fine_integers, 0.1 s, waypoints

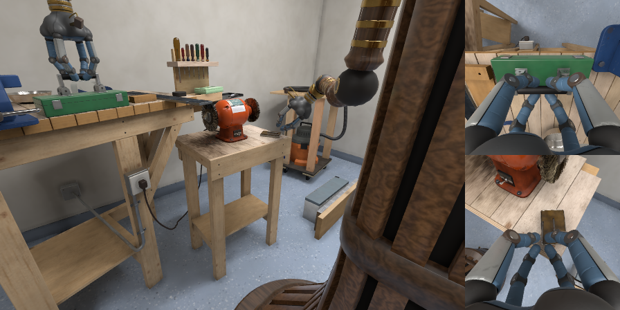R 539 -541 823, 59 26 -76, -22 -86 -46, 20, tips 0 -20 179, 20 0 178, 0 19 179, -19 0 179. L 829 258 1093, 0 0 -100, -80 60 0, 25, tips 0 23 177, 22 0 177, 0 -22 177, -21 -1 177. Base. Camera -87 421 1123, 67 -64 -39, -69 -72 -1
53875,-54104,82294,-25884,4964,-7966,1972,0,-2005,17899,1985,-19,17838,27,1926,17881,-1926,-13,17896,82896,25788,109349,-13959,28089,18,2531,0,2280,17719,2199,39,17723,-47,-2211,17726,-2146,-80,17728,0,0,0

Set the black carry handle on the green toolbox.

53931,-54093,82284,-25867,4914,-7973,1947,0,-2022,17855,2015,-13,17853,37,1996,17810,-1931,5,17841,82918,25745,109308,-13958,28080,-99,1146,0,2180,17719,2100,-62,17723,53,-2111,17726,-2046,19,17728,3,-18,1
